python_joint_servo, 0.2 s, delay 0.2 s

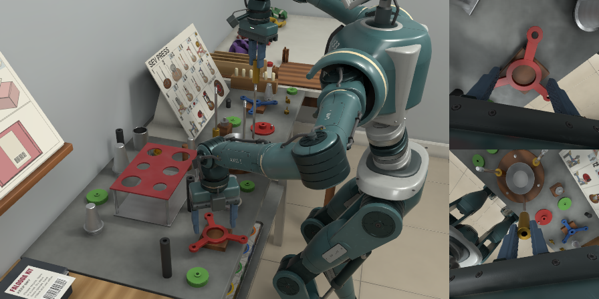R joints 107 15 -81 102 109 -99 20, 358 6 299, 0 1 -100, 94 -34 -1, 20. L joints 75 102 -99 124 79 -68 -24, 267 439 48, 0 0 -100, -75 -66 0, 80. Torso joints 386. Base. Camera -162 1244 828, 38 -76 -53, -89 -45 1
right.servo_j([1.869, 0.263, -1.418, 1.786, 1.908, -1.720, 0.354])
right.gripper.move(0.020)
left.servo_j([1.306, 1.777, -1.734, 2.169, 1.373, -1.193, -0.422])
left.gripper.move(0.080)
torso.move(0.386)
base.move(0.000, 0.000, 0.000)

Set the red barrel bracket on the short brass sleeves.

right.servo_j([1.833, 0.265, -1.439, 1.815, 1.867, -1.697, 0.324])
right.gripper.move(0.017)
left.servo_j([1.276, 1.751, -1.766, 2.146, 1.341, -1.136, -0.407])
